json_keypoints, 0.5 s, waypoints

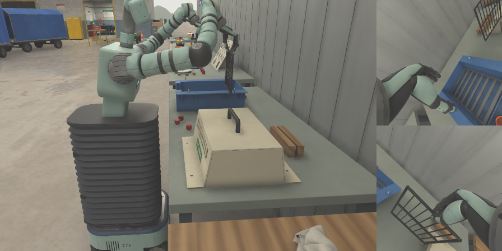R 553 -53 368, 1 6 -100, 100 0 1, 1, tips 14 33 104, 18 46 105, 4 46 105. L 472 349 380, 1 0 -100, -96 29 -1, 68, tips 13 1 105, 18 -80 105, 3 -79 106. Base. Camera 287 -1329 507, 5 93 -37, 100 -6 -2
{"right": {"points": [551.7, -59.5, 487.4, 542.1, -52.6, 367.5, 563.1, -52.6, 367.7], "thumb": [13.5, 32.7, 104.3], "index": [17.5, 46.3, 105.4], "middle": [4.0, 46.3, 104.9]}, "left": {"points": [470.1, 349.2, 500.4, 429.7, 362.0, 379.8, 513.7, 336.3, 381.0], "thumb": [13.2, 0.9, 104.6], "index": [18.0, -79.7, 105.3], "middle": [3.3, -79.5, 105.8]}, "base": [0.0, 0.0, 0.000]}

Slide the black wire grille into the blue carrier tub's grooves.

{"right": {"points": [505.5, 4.7, 497.3, 495.3, 13.5, 377.6, 515.3, 13.5, 377.6], "thumb": [15.1, 48.3, 98.3], "index": [16.5, 35.3, 100.4], "middle": [4.1, 40.8, 102.2]}, "left": {"points": [469.8, 349.5, 500.5, 429.4, 362.2, 379.9, 513.7, 336.4, 381.1], "thumb": [13.2, 1.1, 104.6], "index": [18.0, -79.9, 105.2], "middle": [3.3, -80.2, 105.8]}, "base": [0.0, 0.1, 0.000]}
